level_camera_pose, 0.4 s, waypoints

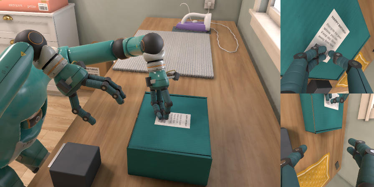R -95 373 527, 70 71 -10, 70 -70 -10, 99, tips 0 -59 145, 12 58 147, -12 57 147. L 77 489 657, 17 89 -42, 38 -46 -81, 4, tips 0 11 145, 12 -10 146, -12 -10 147. Base. Camera 1382, 0 53 85, 100 0 0
R476593382570571490570430490099t500500500i500500500m500500500 L519622414517589458538454419004t500500500i500500500m500500500 B500500500

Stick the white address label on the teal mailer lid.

R476593382570571490570430490100t500499501 L519614416517589457538454419079t500538500i500454498m500462500
